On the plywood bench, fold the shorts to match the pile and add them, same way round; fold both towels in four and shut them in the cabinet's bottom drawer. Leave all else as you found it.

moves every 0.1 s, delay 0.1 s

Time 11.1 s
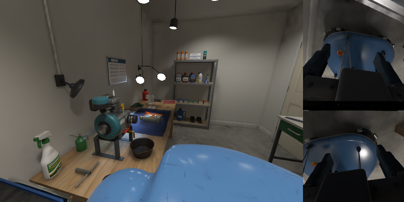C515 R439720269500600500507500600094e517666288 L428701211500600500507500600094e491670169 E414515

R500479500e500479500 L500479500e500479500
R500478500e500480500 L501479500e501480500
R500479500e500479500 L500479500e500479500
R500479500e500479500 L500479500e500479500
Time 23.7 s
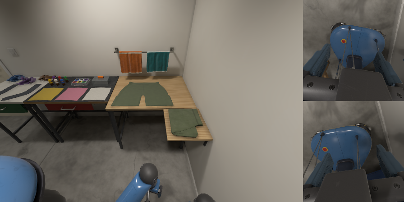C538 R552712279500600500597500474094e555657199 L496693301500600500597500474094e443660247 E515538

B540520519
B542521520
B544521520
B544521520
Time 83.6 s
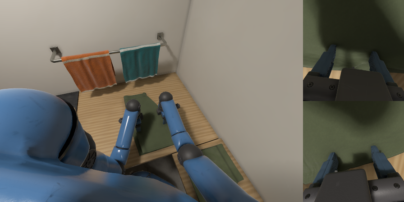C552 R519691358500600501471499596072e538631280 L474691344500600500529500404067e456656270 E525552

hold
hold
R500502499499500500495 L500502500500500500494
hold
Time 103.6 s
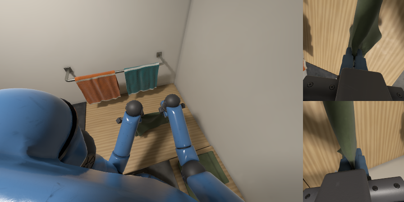C552 R519674358491595531472468591011e542642266 L474668344490595531528532409008e455656264 E525552

R506495497502504501500 L505496502501504500500
R510493494502506500500 L508494503502506500500
R514491492502508500500 L511492504503508500500
R517490491502510500500 L513490505503510500500
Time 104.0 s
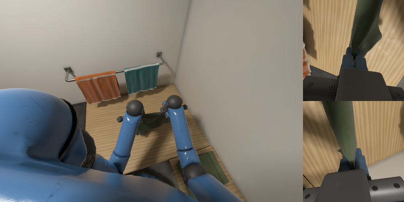C552 R523672356493594534479466591011e543643264 L477666345493594533521534408008e455656265 E525552

R518489490503511500500 L514489506503511501500
R518490490503511500500 L515490506503511501500
R518490490503511501500 L516491506503511500500
R517491489503512501500 L516492505503512500500
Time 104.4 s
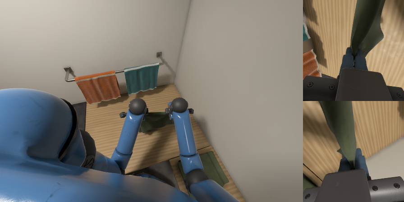C552 R531667352498592538494462592011e545646259 L483662348498592538506538408008e457656268 E525552

R516492489503512500500 L516492505503512500500
R516493489502511500500 L517493505503511500500
R516494488502511500500 L518494505503511500500
R517495488502512500500 L518495505502511500500
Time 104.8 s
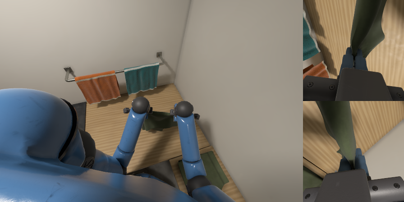C552 R538664347505591542511458590011e547649254 L491659350505591542490542410008e458656271 E525552

R516496488502512499500 L518496505502511499500
R516496487501511499500 L519496505502512499500
R515496487501511499500 L520496504501512499500
R515496487502512499500 L520496503501511499500
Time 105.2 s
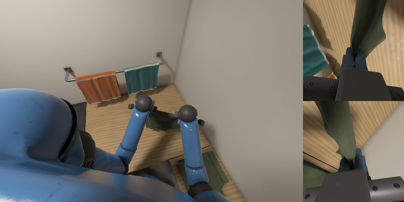C552 R545662342513590543526455586011e548651250 L499657353513590542474544414008e460655274 E525552

R515496487502512499500 L521496503502511499500
R515497486501512500500 L521497503502512499500
R515497486501511500500 L521497503502512499500
R514497487501511499500 L522496502502511499500
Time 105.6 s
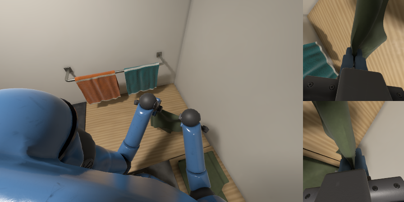C552 R552661336521588542540453579011e549652245 L509656354522588541460547421008e463655277 E525552

R514497486501512499500 L523497502502512499500
R514497486502512499500 L522497502501512500500
R514498486502512499500 L522498502501511499500
R512499486501511499500 L522498501502510499500
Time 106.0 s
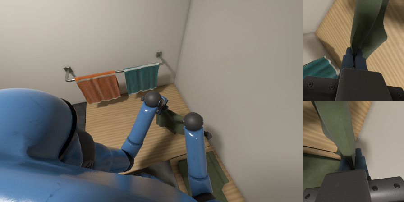C552 R558660330530587539553451569011e550653242 L519655355530588538447548430008e466654281 E525552

R510498487501509500500 L519498501502509499500
R507499490501507500500 L514499501501507499500
R505499494500505499500 L510499500501505500500
R502499497 L505499500
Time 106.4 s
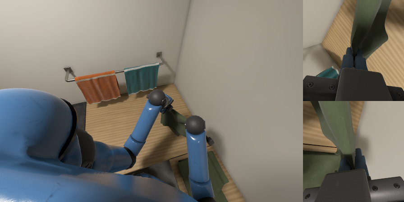C552 R562660325535586536561450561011e550654238 L527655356535586536440550438008e468653283 E525552

L501499500500501500500
hold
hold
hold
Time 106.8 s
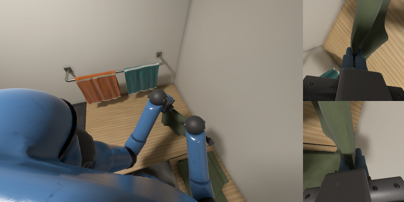C552 R563660325536586535561449561011e550654238 L528655356536586535439550439008e469653284 E525552

hold
hold
hold
hold
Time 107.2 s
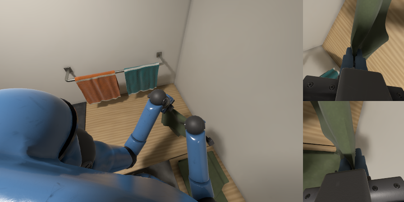C552 R563660325536586536561449561011e550654238 L528655356536586535439550439008e469653284 E525552

hold
hold
hold
B496501493
B489503480
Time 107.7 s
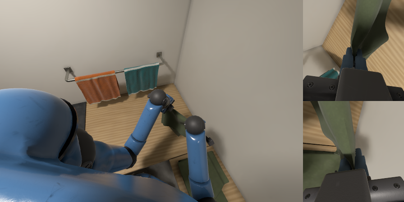C552 R563660325536586536561450561011e550654238 L528655356536587535439550439008e469653284 E525552

B481506465
B474509453
B468511442
B464512435
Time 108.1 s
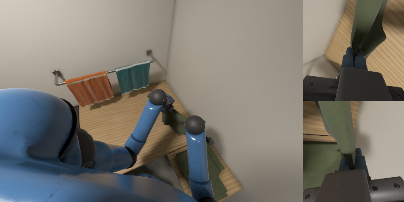C553 R562660324536586535561450561011e550654240 L527655355535587535439550439008e468653284 E525552

B462512431
B463513431
L499500501 B465513434
B469511440
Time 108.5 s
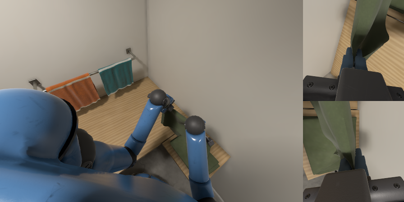C552 R563660325536586536561449561011e551654242 L527655356535586536439550439007e469653286 E525552

B474509450
B480507462
B487504476
B495501490
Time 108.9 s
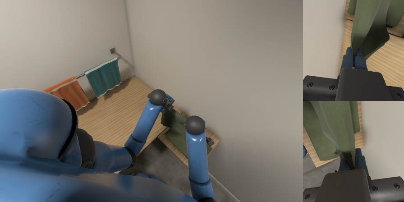C552 R563659325536586536561449561011e551654240 L528654356536586536439550439007e470653285 E525552

hold
hold
B499500499
hold
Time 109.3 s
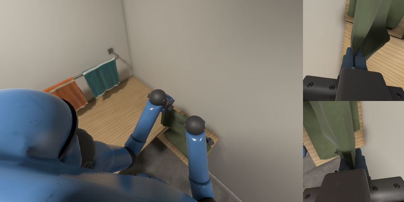C553 R563660324536586535561450561011e550654237 L527655356535587535439550439007e469653283 E525552

E487500
E461500
E428500
E404500
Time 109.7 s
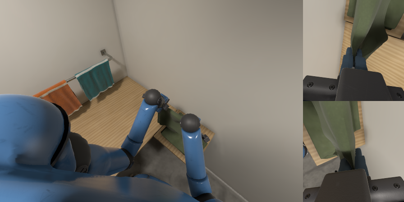C552 R554659330532586539555449566011e550654244 L516654358532586539445550434007e465653282 E520552

E397500
E410500
E441500
hold
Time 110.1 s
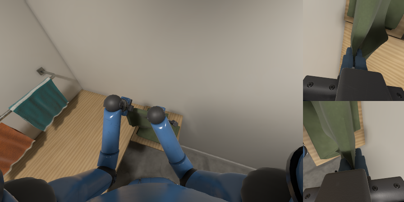C552 R509660344514586548523450583011e540654262 L462655354514587548476550417007e447653262 E496552

hold
hold
hold
L500500500
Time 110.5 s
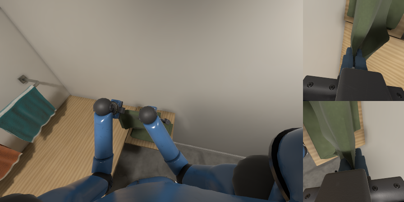C552 R501660344511586549518449584011e538654265 L455655351511586549482550415007e445653259 E492552

hold
hold
hold
hold
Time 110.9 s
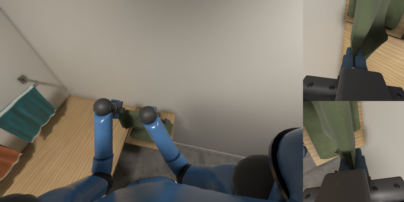C552 R501660344511586549518449584011e538654265 L454655351510586549482550415007e445653259 E492552

hold
hold
hold
hold
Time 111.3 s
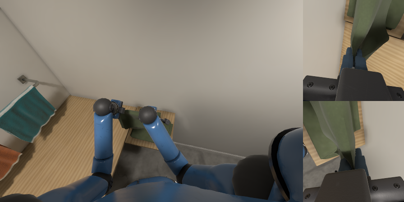C552 R501660344511586549518449584011e538654265 L454655351510586549482550415007e445653259 E492552

hold
hold
hold
hold
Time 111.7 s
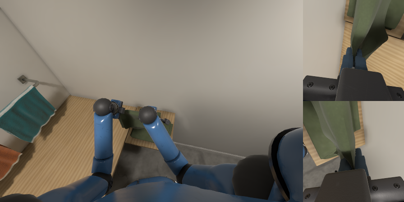C552 R501660344511586549518449584011e538654265 L454655351510586549482550415007e445653259 E492552

hold
hold
hold
hold
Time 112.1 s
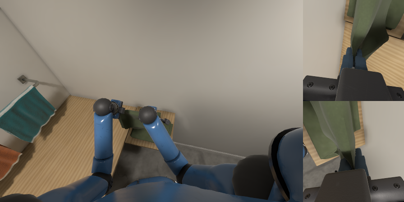C552 R501660344511586549518449584011e538654265 L454655351510586549482550415007e445653259 E492552

hold
R503499503 L502499502
R505499506501500500500 L505499505
R508500510 L509499510501500500500
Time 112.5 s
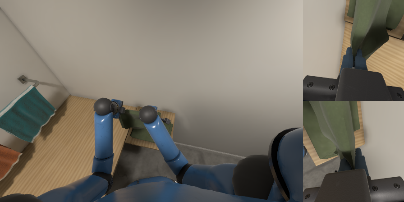C552 R502660345511586550518449584011e538654265 L455655352510586549482550415007e445653260 E492552

R512500514501500500500 L512499513502499500500
R514499518502500500500 L514500515502499500500
R515499519502499500500 L514500517502500499500
R515500519502499500500 L514500518502500499500
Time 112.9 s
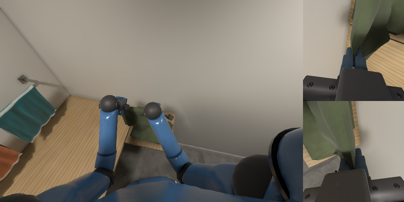C552 R507660352510585551517448584011e539654267 L460655358510585551483552416007e447652263 E492552

R515500519502500500500 L514500518502499500500
R514500519502500499500 L514500518502499500500
R514500519502500499500 L513500518502500500500
R514499519503499500500 L513500518502500500500
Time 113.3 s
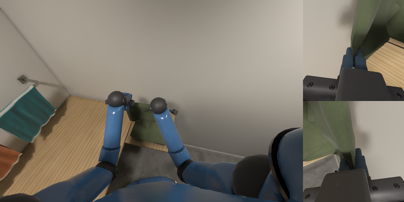C552 R514660361511584553516446582011e540653270 L467655366510584553484554417007e449650268 E492552

R513500520 L513500518503499499500
R513501519502500500500 L513500519
R513500519 L513501519502500500500
R512500520503501499500 L512501520503501500500
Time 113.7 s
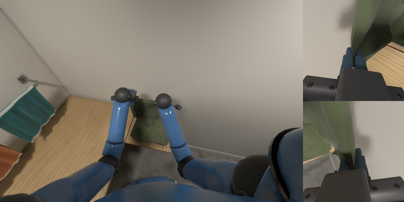C552 R520661370510582556515443581011e541653273 L473656375510582556485557419007e452647273 E492552

R512501519503501499500 L512501520503501499500
R512502519503501500500 L512501520503501499500
R512502519503501500500 L512503520503501500500
R511503519503501500500 L512503520503501500500
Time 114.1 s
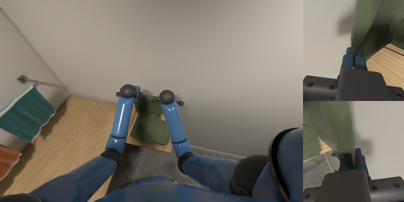C552 R525662379511580559516440579011e541652277 L478657384512580559485560421007e454644279 E492552

R511503519503501500500 L511503520503501499500
R511503518503501499500 L510503519503501499500
R509503515503501499500 L509503517503501500500
R506502511 L506502513502501500500
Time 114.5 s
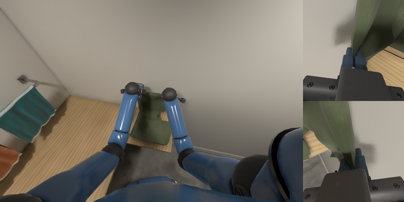C552 R530664387513578562516437576011e542650280 L483659393513578561484563424007e456641284 E492552

R504500507501501500500 L504501508
L502500503
R500499500 L500499500501500500500
hold
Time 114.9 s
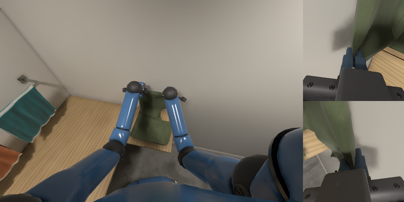C552 R531664390514577562517436575011e542650282 L484660397514577562484564424007e457639286 E492552

hold
hold
hold
hold
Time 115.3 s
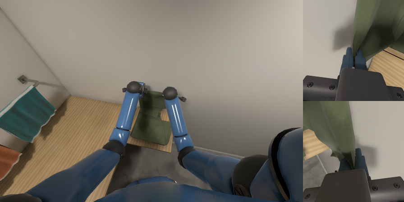C552 R531664390514577562517436575011e542650282 L484660397514577562484564425007e457639286 E492552

hold
R499498499
hold
hold
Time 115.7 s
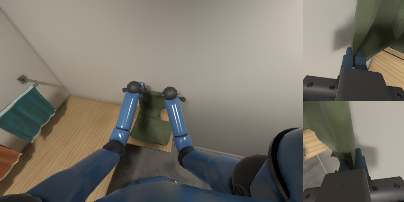C552 R531664390514577562516436575011e542650282 L484660397514577562484564425007e457639286 E492552

hold
hold
hold
hold
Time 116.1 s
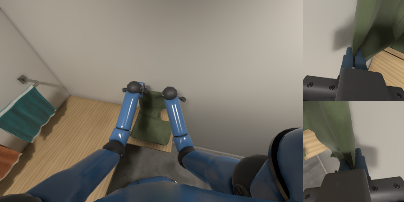C552 R531664390514577562516436575011e542650282 L484660397514577562484564425007e457639286 E492552

hold
hold
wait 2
R501498500501500500500 L500497499
R501496500 L500495499
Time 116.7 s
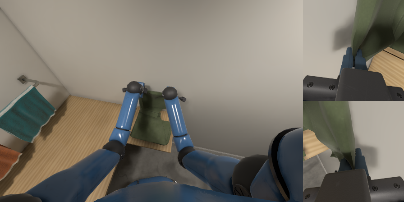C552 R531664390514577562516436575011e542650282 L484660397514577562484564425007e457639286 E492552

R500493499 L500493500501500500500
R500490499501500500500 L500491500
R500489500 L500489500501500500500
R500488500501500500500 L500488500502500500500
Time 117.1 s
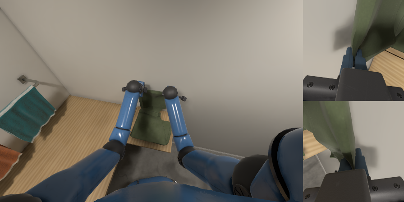C552 R531661390514576563516435575011e542650283 L484657397514577563484564425007e457639287 E492552

R500488500 L500488500
R500488500502500500500 L500488499
R500489500 L500488500501500499500
R500490500 L500490500
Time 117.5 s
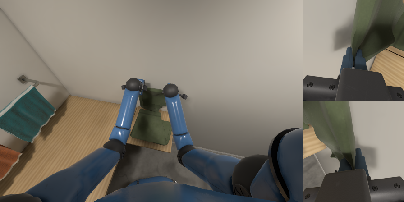C552 R531656390514575564516434574011e542649284 L484652397514576564484565426007e457638287 E492552

R500492500 L500493499501500500500
R500494500501501499500 L500495499
hold
hold
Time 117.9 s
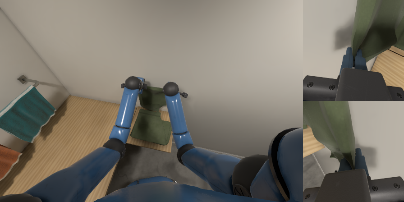C552 R531653391514575565516433573011e541649285 L484649397514575565485566427007e457638288 E492552

L500499500
hold
hold
hold
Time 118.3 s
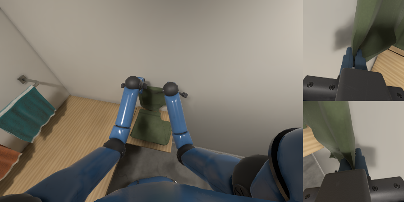C552 R531653391515574565516433573011e541649285 L484649397514575565485566427007e458638288 E492552

hold
R500499499
hold
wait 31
R500502500 L500501500
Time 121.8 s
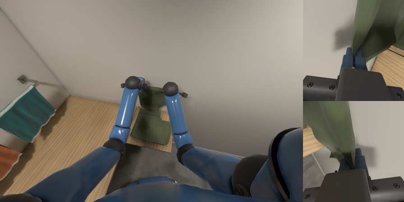C552 R531653391515574565516433573011e541649285 L484649397514575565485566427007e458638288 E492552

R501504501 L500504501501501500500
R502507501501500500500 L501508501
R502510501 L501510501501500500500
R501512501501500500500 L501512500
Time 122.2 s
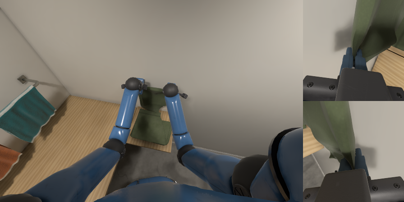C552 R532656391515574565516433572011e541649284 L485652397515575565484567427007e457638288 E492552

R500512499502500500500 L501513499502500500500
R499512496 L500512496
R499511492 L499511492
R498509489 L498508489
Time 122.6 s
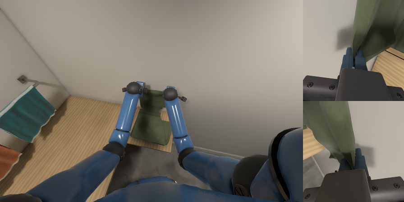C552 R532662390515573567516432571011e542650281 L485658396515573566484568428007e457640285 E492552

R497506487 L497506487
R497504485 L497504486
R497503484 L497503484
R497503485 L497503485
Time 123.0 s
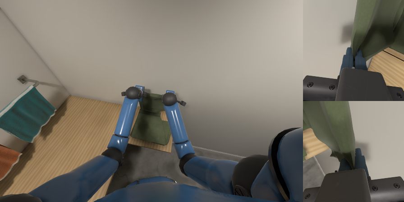C552 R531665385515573567516432571011e543652275 L484661391515573566484568428007e456644280 E492552

R497504486 L497505486
R498506488 L497506488
R498508490 L498507490
R498509491 L498509491
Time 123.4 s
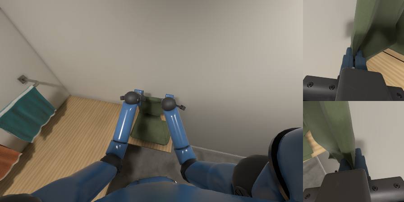C552 R529667379515573567516432571011e544654270 L482663385515573567484568428007e454647274 E492552

R498510492 L498511491501500500500
R498511493501500500500 L498512492
R499513493 L499513493
R499513494 L499513494
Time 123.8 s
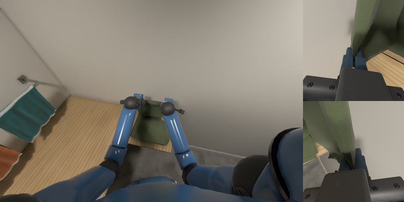C552 R528672376515573567515431571011e545655265 L481669382515573567484569429007e453649269 E492552

R499512495501500500500 L499512496501500500500
R500509497 L499509497
R500506498 L499506498
R500503499 L500503499
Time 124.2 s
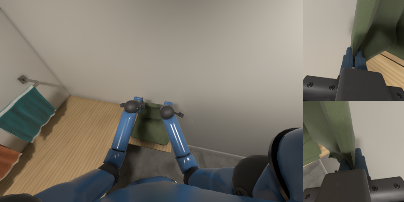C552 R528677374515572568515431570011e546655262 L481673380515572567484569429007e452650266 E492552

hold
hold
hold
hold
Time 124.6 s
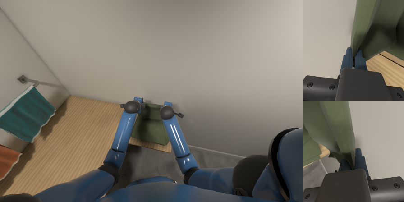C552 R528678374515572568515431570011e546655261 L481674380515572567484569429007e452651265 E492552

hold
hold
hold
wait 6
R500502499 L500502499
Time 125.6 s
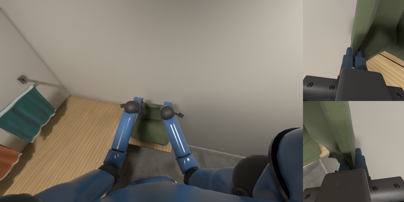C552 R528678374515572568515431571011e546655261 L481674380515572567484569429007e452651265 E492552

R500505499 L500506499
R500509499 L499509499
R499511498 L499511498
R499512496 L499512496
